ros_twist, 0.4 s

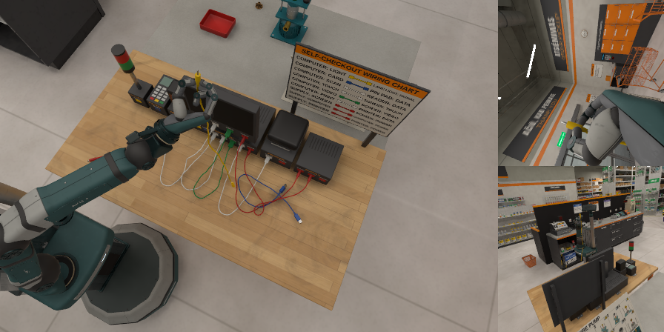R 401 591 1527, -14 78 61, 97 23 -8, 1, tips 20 33 107, 19 54 110, 7 45 63. Base. Camera 673 266 2088, -15 31 -94, 90 43 0

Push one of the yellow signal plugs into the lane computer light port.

twist: {linear: {x: -0.189, y: 0.069, z: -0.037}, angular: {x: 0.01, y: 0.06, z: 0.32}}
gripper: {position: 0.000}
thumb: {thumb_x: 0.000, thumb_y: 0.000, thumb_z: 0.000}
index: {index_x: 0.000, index_y: 0.000, index_z: 0.000}
middle: {middle_x: 0.000, middle_y: 0.000, middle_z: 0.000}
cmd_vel: {linear: {x: 0.000, y: 0.000}, angular: {z: 0.000}}
